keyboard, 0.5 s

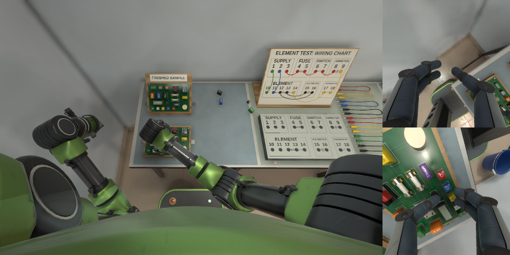R -139 837 285, -8 98 -20, -33 -22 -92, 26, tips 0 -20 144, 12 23 147, -12 23 147. L -401 649 270, -40 91 13, 65 17 74, 19, tips 0 19 145, 12 -18 147, -12 -18 147. Base. Head 0 65. Camera 851, 0 91 42, 100 0 0

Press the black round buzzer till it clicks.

R> r6 w4 i1 z9 thumb 0 -5 2 L> x1
